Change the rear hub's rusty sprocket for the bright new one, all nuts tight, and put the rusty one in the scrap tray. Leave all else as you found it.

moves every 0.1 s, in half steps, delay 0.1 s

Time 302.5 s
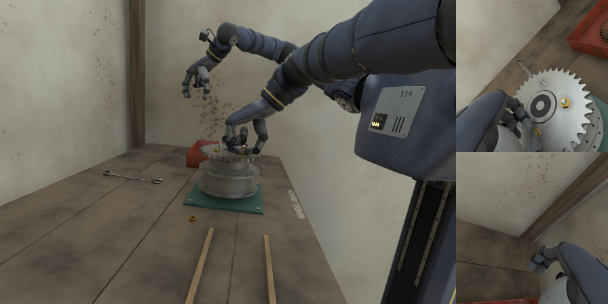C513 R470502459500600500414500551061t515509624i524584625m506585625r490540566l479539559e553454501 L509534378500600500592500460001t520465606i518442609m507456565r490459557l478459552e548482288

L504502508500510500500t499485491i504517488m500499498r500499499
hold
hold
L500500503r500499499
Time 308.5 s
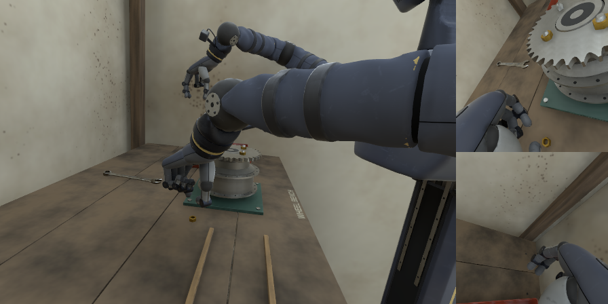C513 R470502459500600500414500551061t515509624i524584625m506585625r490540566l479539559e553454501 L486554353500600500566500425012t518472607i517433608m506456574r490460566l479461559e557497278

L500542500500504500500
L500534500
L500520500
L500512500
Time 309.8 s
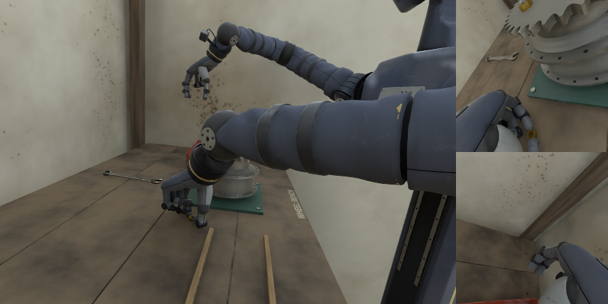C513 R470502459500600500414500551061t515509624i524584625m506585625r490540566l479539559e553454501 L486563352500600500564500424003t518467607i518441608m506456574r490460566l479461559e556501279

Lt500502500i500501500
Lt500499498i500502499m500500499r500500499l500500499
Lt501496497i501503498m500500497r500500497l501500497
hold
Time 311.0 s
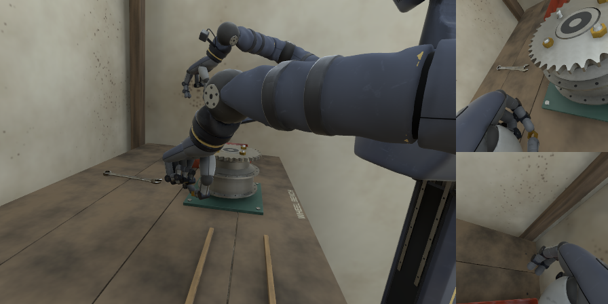C513 R470502459500600500414500551061t515509624i524584625m506585625r490540566l479539559e553454501 L487545354500600500565500424002t518466606i518442608m507456565r490459558l479459552e556494278

L517418542500496500500m500499498r499499498
L520428555500494500500
L521448569
L518468582500498500500
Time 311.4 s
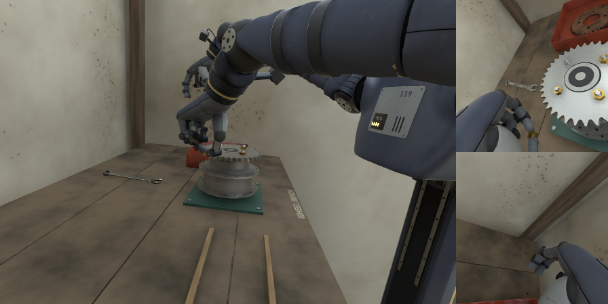C513 R470502459500600500414500551061t515509624i524584625m506585625r490540566l479539559e553454501 L491529366500600500567500426002t518466606i518442608m507455563r490458556l478459551e553485282

L516486591
L517496596e460484561
L516500594e464482563
L514502584
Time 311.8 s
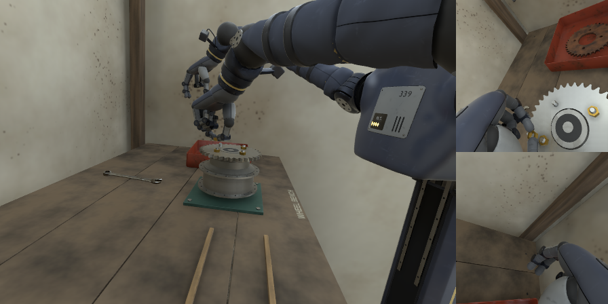C513 R470502459500600500414500551061t515509624i524584625m506585625r490540566l479539559e553454501 L494527386500600500567500426002t518466606i518442608m507455563r490458556l478459551e544481295

L510504563
L505506538
L502506517
hold
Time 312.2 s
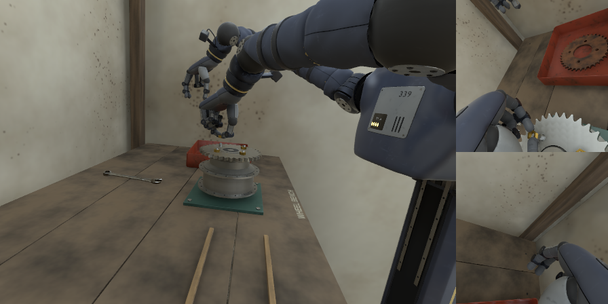C513 R470502459500600500414500551061t515509624i524584625m506585625r490540566l479539559e553454501 L496528396500600500567500426002t518466606i518442608m507455563r490458556l478459551e541481302

hold
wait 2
L502506501
L502512501
L501514498
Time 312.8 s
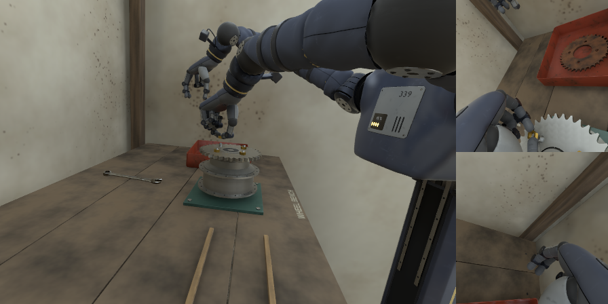C513 R470502459500600500414500551061t515509624i524584625m506585625r490540566l479539559e553454501 L496529396500600500567500426002t518466606i518442608m507455563r490458556l478459551e540482302

L501512498t501496499i501506497m500500499r500499500
L498506499
L497502500
L499502502
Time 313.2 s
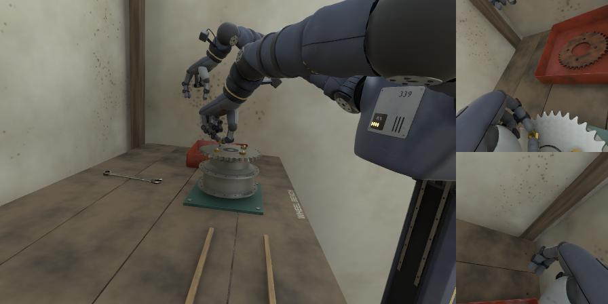C513 R470502459500600500414500551061t515509624i524584625m506585625r490540566l479539559e553454501 L496531396500600500567500426003t518467607i518443608m507455562r490458556l478459551e540483302

L500502503
L502502501
L503500500
L504500498
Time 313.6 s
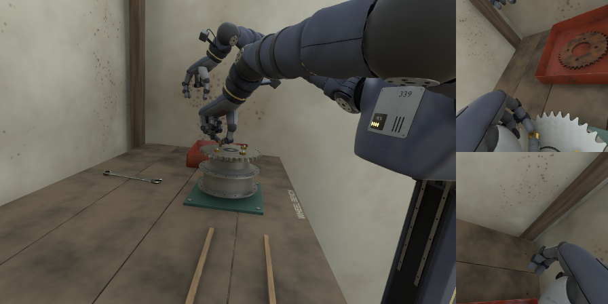C513 R470502459500600500414500551061t515509624i524584625m506585625r490540566l479539559e553454501 L496532396500600500567500426003t518467607i518443608m507455562r490457556l478459551e540483302

L503502497
L501504498
L500506500
hold
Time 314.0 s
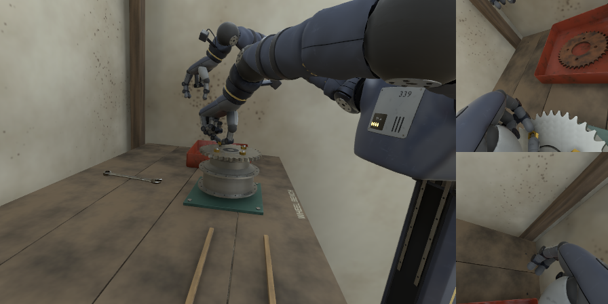C513 R470502459500600500414500551061t515509624i524584625m506585625r490540566l479539559e553454501 L496532396500600500567500426002t518466607i518443608m507455562r490457556l478459551e540484302

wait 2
Lt500498499i501503498
Lt500499500i500500501
Lt500502500i500498500
Lt500503500i499497500
Lt500505502i499496500
Lt500503500i500497500
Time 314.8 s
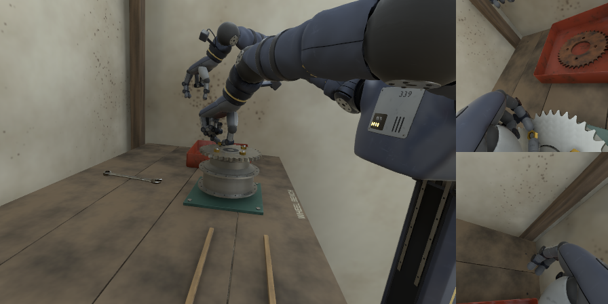C513 R470502459500600500414500551061t515509624i524584625m506585625r490540566l479539559e553454501 L496533396500600500567500426007t518469607i518439608m507455562r490457556l478459551e540484302

Lt500500499i500497500m500501504r500501502l500501501
Lm500501506r500502506l500502505
L504500493502500501500m500500506l500501504
L510504482506500505500t499500500i500500499m500500506
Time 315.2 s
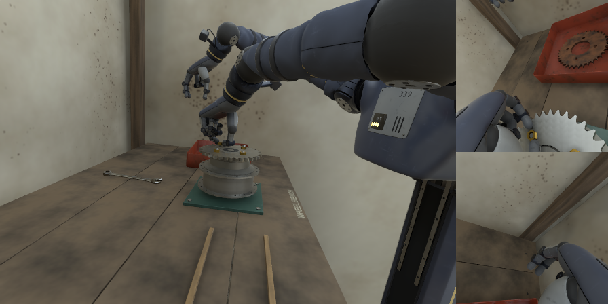C513 R470502459500600500414500551061t515509624i524584625m506585625r490540566l479539559e553454501 L496533395500600500567500426008t518469606i518436608m507456568r490459561l478460555e541484301

L519506487508500506500m500500506r500500502l501500502
L528504507r500500502
L513502521i500505499r500500502e493496515
L478500523500500500500i501506498r500500502l500500502e487496528
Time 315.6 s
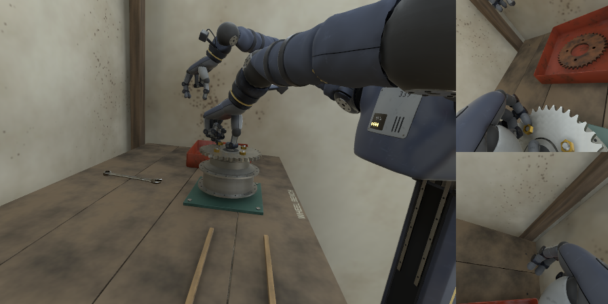C513 R470502459500600500414500551061t515509624i524584625m506585625r490540566l479539559e553454501 L499534396497600504567505426009t517470606i518434608m507456574r490459563l479460557e541485299

L456498510r500500502e491500521
L456502487i500500501e498500506
L480500473i500499501e506502487
L514500473t496495498l501501501e513502472
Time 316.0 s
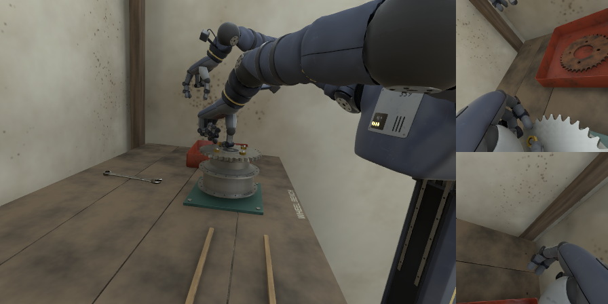C513 R471502459500600500414500551061t515509624i524584625m506585625r490540566l479539559e553454501 L493533396497600503567505426010t520472608i518437608m507456574r490459565l478460559e541485301

L542504490e512494476
L544500513t500499500e501496498
L522498526e492502516
L481500526t500501500i501506497e486504530
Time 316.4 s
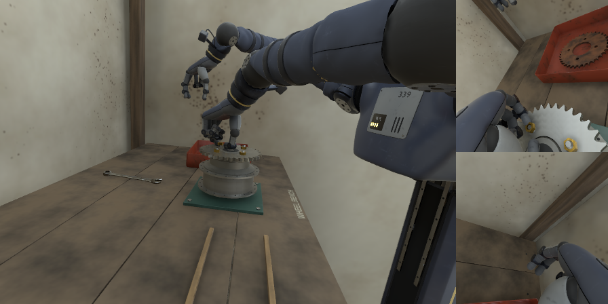C513 R470502459500600500414500551061t515509624i524584625m506585625r490540566l479539559e553454501 L499534396497600504567505426008t518468606i518434609m507456574r490460566l479461560e542485299

L454500509i500502499e491500521
L456502487
L480500473
L514500473t495496498
